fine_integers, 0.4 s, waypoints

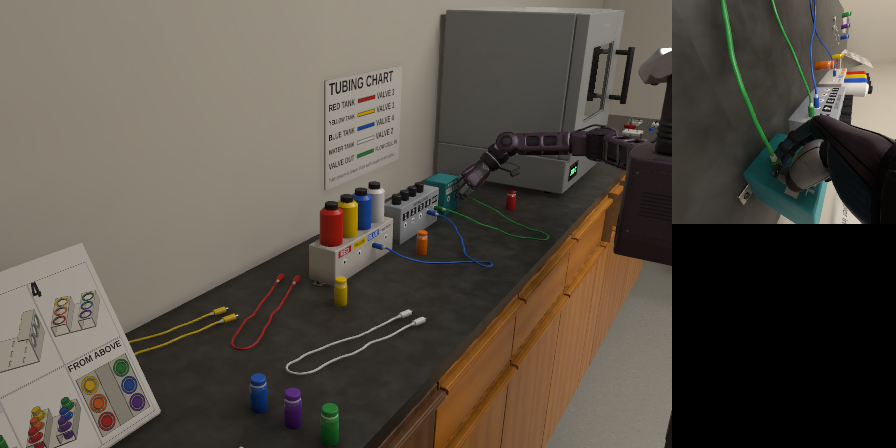R 627 -305 56, 65 -13 -75, 0 98 -17, 6, tips 12 30 103, 19 49 106, 7 48 105, -9 36 47, -18 35 43. Base. Camera -95 1460 653, 52 -78 -35, -83 -56 1
62659,-30465,5601,-770,24311,-2139,586,1177,2997,10317,1896,4856,10582,673,4830,10537,-865,3618,4727,-1827,3517,4257,0,0,0

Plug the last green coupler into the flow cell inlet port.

62616,-30548,5514,-787,24348,-2143,1325,1246,2512,10348,1919,5332,10609,700,5347,10546,-876,3639,4724,-1782,3472,4285,-17,12,2
